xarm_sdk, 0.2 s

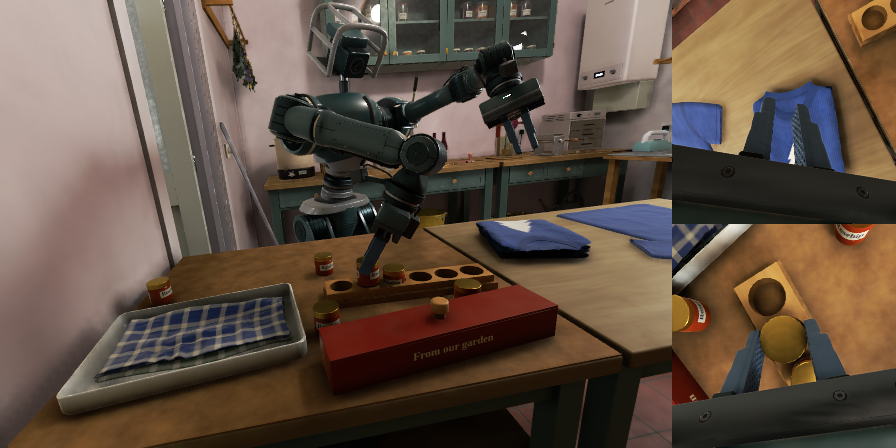R 512 -404 889, -37 -29 -88, -62 79 0, 39. L 631 -48 1066, 43 -19 -88, -88 -30 -36, 18. Base. Camera 888 -768 1105, -76 60 -26, 64 77 -8
right.set_servo_cartesian([512.4, -403.6, 888.5, 179.7, -28.2, -141.9])
right.set_gripper_position(300)
left.set_servo_cartesian([631.3, -48.4, 1065.8, -157.6, -17.1, -78.4])
left.set_gripper_position(142)
base.move(0.0, 0.0, 0.0)

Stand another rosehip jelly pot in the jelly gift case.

right.set_servo_cartesian([512.4, -403.6, 874.5, 179.8, -28.2, -141.9])
right.set_gripper_position(224)
left.set_servo_cartesian([631.3, -48.3, 1065.9, -157.6, -17.1, -78.4])
base.move(0.0, -0.2, 0.0)
